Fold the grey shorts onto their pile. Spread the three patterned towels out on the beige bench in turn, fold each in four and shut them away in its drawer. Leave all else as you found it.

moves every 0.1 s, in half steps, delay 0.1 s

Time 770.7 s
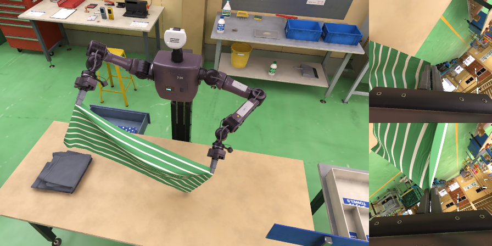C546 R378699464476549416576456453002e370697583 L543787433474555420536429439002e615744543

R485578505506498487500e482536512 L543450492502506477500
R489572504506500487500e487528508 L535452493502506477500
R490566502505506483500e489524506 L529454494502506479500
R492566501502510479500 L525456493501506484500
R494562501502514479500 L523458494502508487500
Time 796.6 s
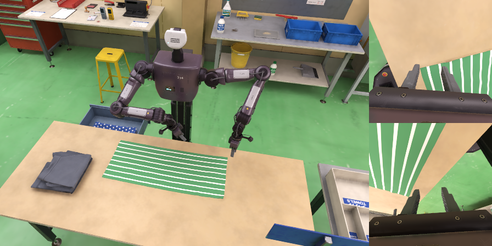C546 R504823525548587507462514591045e399773542 L586836500496598480455480413045e620718561

R470528514475442521500e517438452
R461528507478446523500e517440458
R454526503480450522500e518442464
R451524497484456521500e517446470
R450520493486460521500e518448474
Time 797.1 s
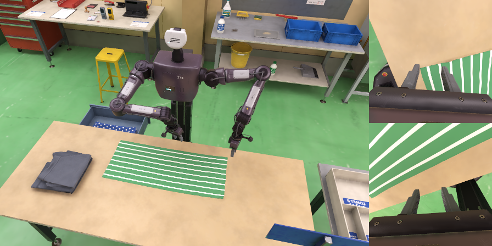C546 R493831527522597506416516552045e405753528 L586836500496598480455480413045e620718561

R449516491490466520500e516452479
R453512490491470518500e513458483
R457510490491474516500e514466487
R461508489492480514500e513474492
R470504491496486511500e509476492
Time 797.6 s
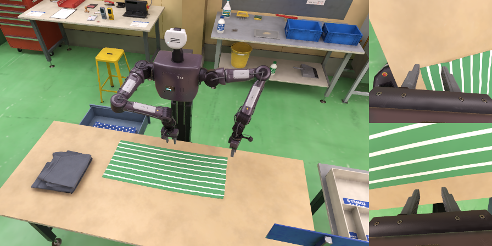C546 R481835524506600502404505527045e407744524 L586836500496598480455480413045e620718561

R477502494498490509500
R485500497499492506500
R492498500498496502500
hold
R498500502
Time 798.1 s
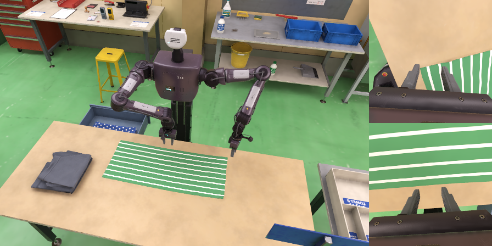C546 R477836522500600500402500520045e408740523 L586836500496598480455480413045e620718561

hold
hold
R500500502e506494497 L480496490500506500500
R502502502500500500497e509486494 L452492472500516498497
R502504502 L436492461499524494500
R502504502 L431492458501526494500
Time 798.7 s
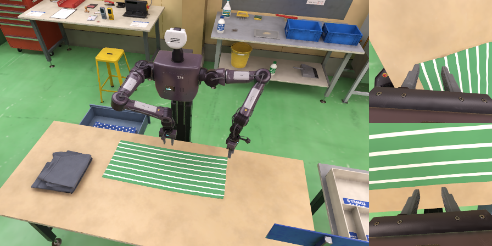C546 R477836522500600500402500520045e409739523 L579835496495598480448481417045e621722559

R502504502 L429492460501526494500
R502504502 L429494460499524494500
R503504504 L430494462499524494500
R503504504 L430494462501526496500
R502504502 L428496465501526496500
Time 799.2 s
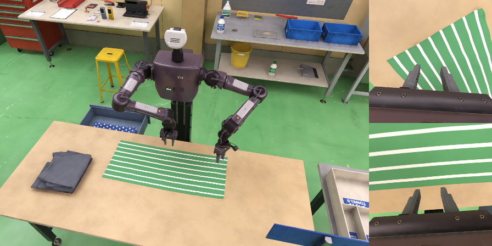C546 R479838522500600500402500520042e411740522 L558833483496598482427485434042e615748544

R504506501 L428496465499524494500e452556438
R504506501 L427498467499524494500e449538434
R503506504 L427498467499526494497e448518430
R503506504 L427498469499526494497e446506431
R502504502 L427496469499524496500e443498434
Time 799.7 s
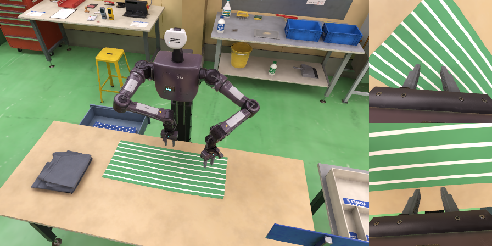C546 R480839522500600500402500520042e412741522 L540833474496598483413488452042e604757529

R502504502 L427498471501524496500e439492436
R502506502 L425500471499522496500e437484439
R502508502 L425502471497520496500e436482443
R502506502 L426504473499520496500e433480448
R502506502 L424506476500520498500e428482453
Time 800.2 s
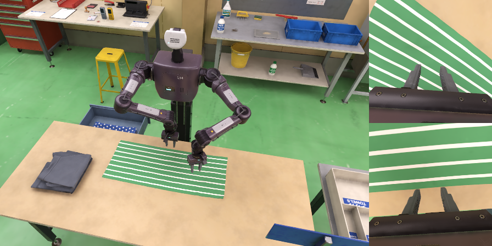C546 R481842522500600500402500520042e414742521 L518834464497599484404493474039e584753510

R502508502 L422508474498520498500e425488459
R503508504 L424512476497520496500
R502506502 L422514476499520496500
R502508502 L420516476499520496500
R502508502 L421516478498520498500
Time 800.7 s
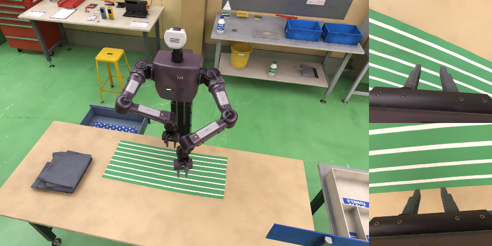C546 R482844522500600500402500520042e415743521 L499838457497599484401496491039e567752502

R502508502 L421518480498520498500
R503508504 L421520480499520496500
R503510504 L419520481499520496500
R502510502 L421520482497520496500
R502506502 L443514488498514498500
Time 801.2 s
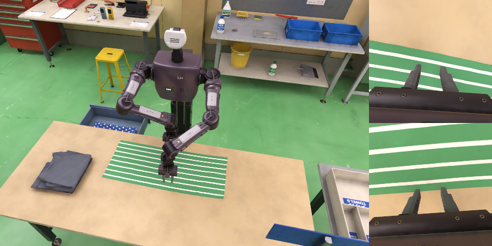C546 R483847522500600500402500520042e416745521 L477844451497599484401499511039e541753500

L477504496
hold
R502498502
L503498504
hold
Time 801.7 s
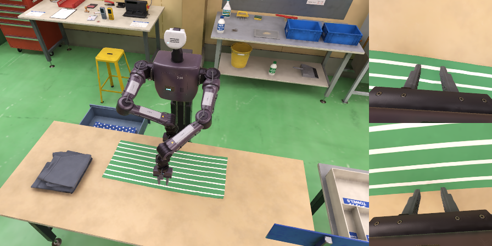C546 R483847522500600500402500520042e417746521 L471845450497599483401499515039e532753501

hold
L501498504
hold
hold
R500502502 L501502504
R500512502 L494516501500504500500
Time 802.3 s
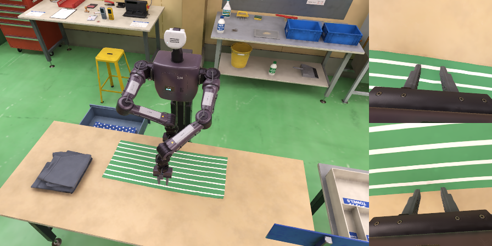C546 R483847522500600500402500520042e417746521 L471845450497599483401499515039e532753501

R503524504 L486532501500506498500
R503526504 L488534500500506498500
R501522504 L490526502500506500500
R500518502 L498518500498504500500
R502514502 L501514504
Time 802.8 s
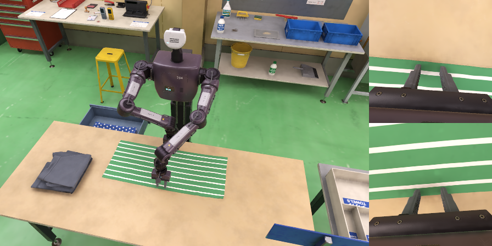C546 R483854522500600500402500520042e418750522 L468853449497599483402500520039e524757505

R502510502 L503508504
R500506502 L503504504
R498504502500502500497
R498504502500502500508
hold
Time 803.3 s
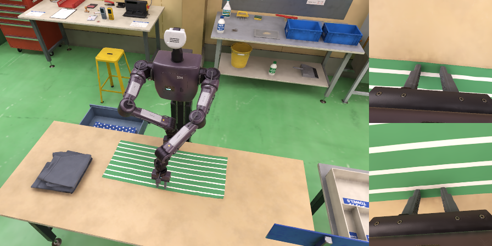C546 R483855522500600500402500520042e418750522 L468854449497598483402500520039e523757505

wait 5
R500504502500500500497 L503504504500500500497
hold
hold
R498504502500500500508 L503504504500500500508
L503504504500500500497
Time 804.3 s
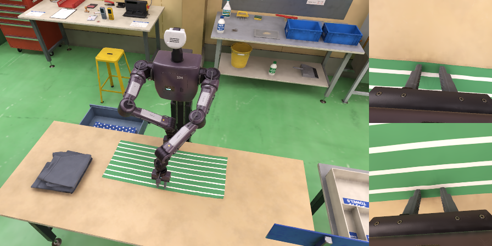C546 R483855522500600500402500520040e418750522 L468854449497598483402500520036e523757505

R498504502500500500497
hold
L503504504500500500496
R498504502502500500508
R500504500502500500497 L503504504500500500497
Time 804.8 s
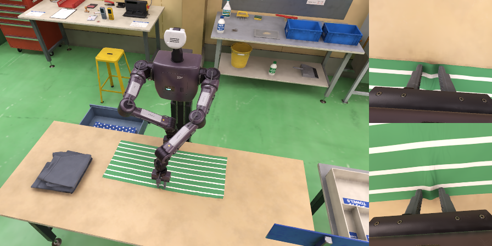C546 R483855522500600500402500520034e418750522 L468854449496598483402500520033e523757505

hold
L503504504500500500497
hold
R498504502500500500497 L503504506500500500497
hold
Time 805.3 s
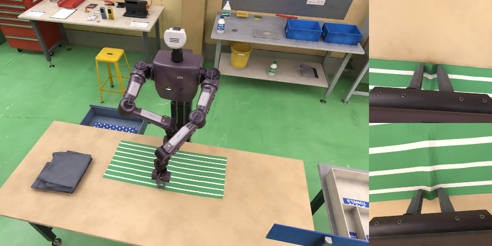C546 R483855522500600500402500520031e418750522 L468854449496598483402500521027e523757505

R498504502500500500497 L503504504502498500497
hold
R498504502500500500497 L501504506500500500497
hold
R500504502500500500497 L503504504500500500497
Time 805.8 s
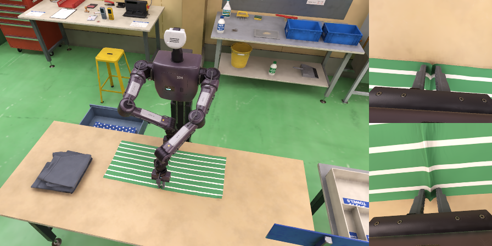C546 R483855522500600500402500520023e418750522 L468854449497599483402500520019e523757505

hold
R500504502500500500497 L503504506500500500497
hold
R498504502500500500497 L503504504500500500497
hold
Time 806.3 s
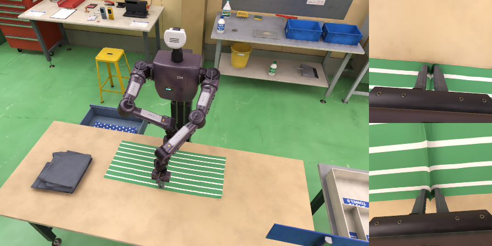C546 R483855522500600500402500520017e418750522 L468854449497598483402500520013e523757505

R498504500500502500497 L503504506500500500497
hold
R500504502500500502497 L503504504500500500497
hold
R500504502500500500497
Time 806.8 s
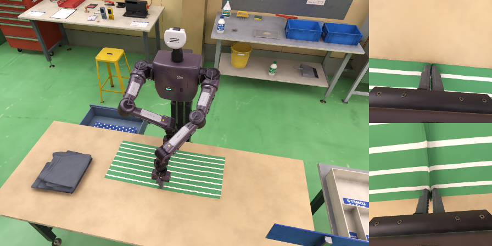C546 R483855522500600500402500520007e419750522 L468854449497598483402500520003e523757505

hold
hold
L503504504500500500508
hold
hold
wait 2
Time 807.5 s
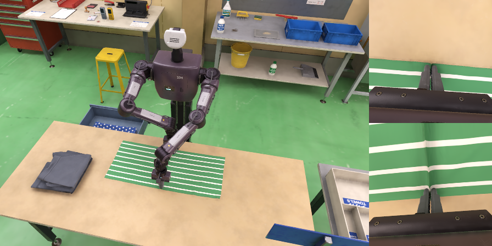C546 R483855522500600500402500520003e418750522 L468854449497598483402500521003e523757505

hold
hold
L503504504500498500490
hold
hold
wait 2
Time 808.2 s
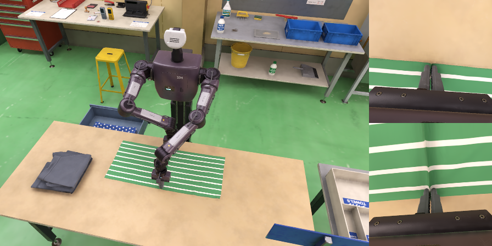C546 R483855522500600500402500520003e418750522 L468854449497598483402500520003e523757505

hold
R498468500498500500500 L503470504
R498434498496500501500 L502436502
R500422498496500501500e488448492 L502420498498500500500
R498424498496500501500e493446493 L500422498498500500500
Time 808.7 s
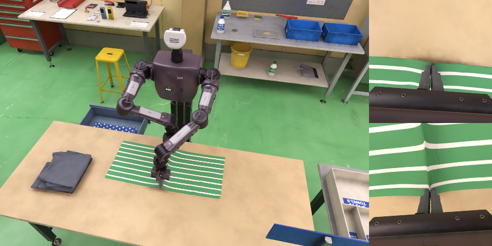C546 R483844521500600498402500520003e416744521 L468844448497598482402500520003e528752502

R495426497494498503500e497436493 L497424496496498503500
R491428494494494503500e499430496 L495428495497496505500
R484432493496494503500e492432501 L494432491497494505500e501482496
R478434492496494503500e487428507 L490434490497494505500e497470494
R474438491494494503500e482434512 L490438490497494505500e493464493
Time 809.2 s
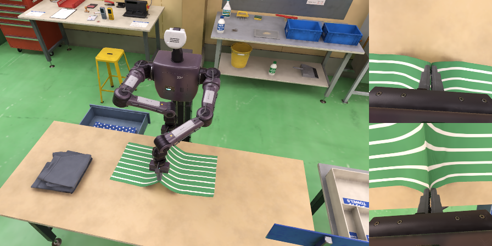C546 R480826519498600494401499516003e415729520 L466826446494598479401497516003e532746499

R470438489494494503500e479434518 L488434488497494505500e489466498
R468438490496492503500e478428524 L488438488497492505500
R466440490497492505500e475436527 L489438486497492505500
R465440488497494505500e473438531 L490440488497494505500
R465440486494494503500e470442536 L490440488497494507500
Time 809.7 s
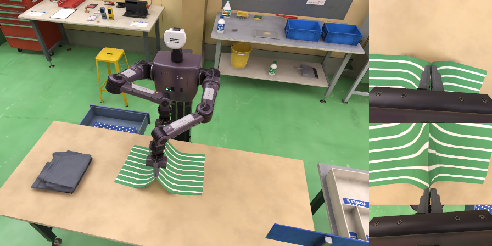C546 R471809516496599489401497510003e409709526 L463809442491597476401494510003e531737498

R463442487495490507500e474450535 L493442485496490509500e496464501
R463442485496486511500e480456532 L493442485496488513500e504464499
R460442483494484511500e487444541 L495440485497486515500
R458442482494484511500e487444547 L495440485497486515500
R454440480494484511500e480458546 L495440485497486515500
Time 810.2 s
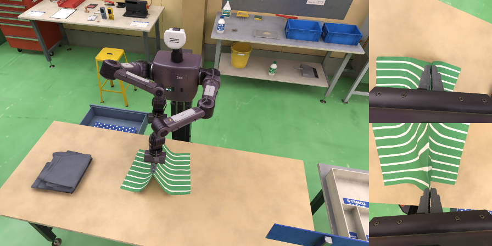C546 R460793511490598483401490498003e403693537 L460793437484595472401483500003e532728498

R449442479494484511500e483458548 L493442485497484515500
R447444477496486511500e487456551 L493444483494484513500
R449446477496486511500e487468547 L495446483494486513500
R448448475494484513500 L495448483497486515500
R448452473494484513500 L494450481497486515500
